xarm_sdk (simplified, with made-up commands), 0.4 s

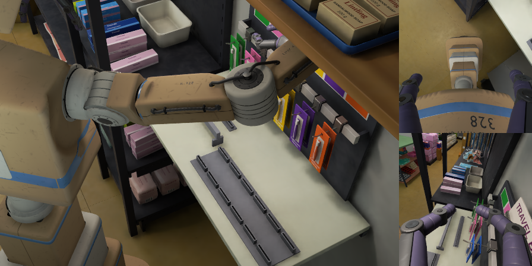R 361 -561 435, 64 68 -37, 75 -65 11, 30, tips 0 -23 146, 0 23 147. L 283 -27 437, 0 0 -100, 0 -100 0, 126, tips 0 75 146, 0 -74 147. Base. Camera -638 -607 1124, 67 14 -73, 21 -98 1
right.set_servo_cartesian([360.9, -560.6, 434.5, 162.9, -67.5, 65.1])
right.set_gripper_position(199)
right.move_thumb(0.0, -23.0, 145.6)
right.move_index(0.0, 23.1, 146.6)
left.set_servo_cartesian([283.2, -26.8, 436.7, -179.9, 0.1, 0.0])
left.set_gripper_position(850)
left.move_thumb(0.0, 74.6, 146.0)
left.move_index(0.0, -74.1, 146.5)
base.move(0.0, 0.0, 0.0)

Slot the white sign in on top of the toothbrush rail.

finish()
